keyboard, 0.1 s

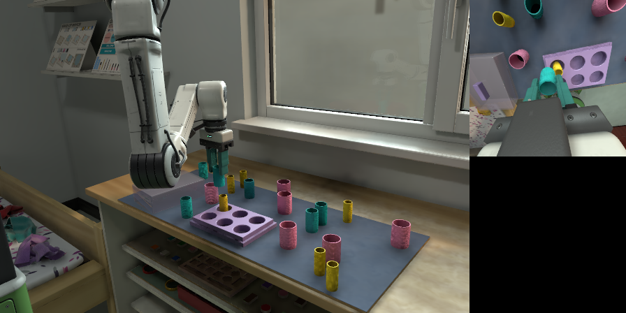R -70 399 1118, 0 100 0, 73 0 -69, 34. Base. Camera 549, -2 31 95, 100 5 0

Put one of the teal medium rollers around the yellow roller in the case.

> d3 f4 s9 x4
